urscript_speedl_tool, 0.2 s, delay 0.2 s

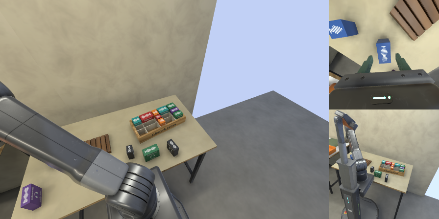R -630 656 344, 0 100 0, 95 0 -31, 66. Base. Camera 769, 0 70 72, 100 0 0

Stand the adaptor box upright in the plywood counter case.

speedl(in_tool([-0.003, 0.002, 0.107, 0.00, 0.00, 0.00]), a=5)
rq_move(102)
set_base([0.000, 0.000, 0.00])
